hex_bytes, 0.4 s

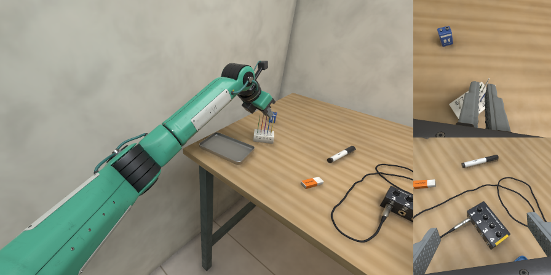R 477 267 281, -2 66 75, 94 -24 24, 110. L 210 339 684, 60 72 37, 53 -1 -85, 9. Camera 454, 0 54 84, 100 0 0

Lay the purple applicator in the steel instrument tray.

8017FF8018008008000007F57FC8028007F8800FFF
